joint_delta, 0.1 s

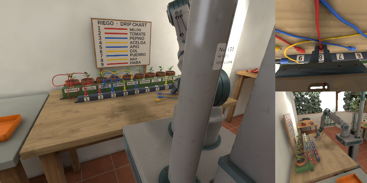R joints 14 45 -30 119 109 47 40, 541 -245 16, 63 10 -77, -16 99 -1, 12. Torso joints 508. Base. Camera -228 299 367, 88 -30 -36, -32 -95 1

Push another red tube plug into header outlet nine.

R500492497492466497519488 B500500500
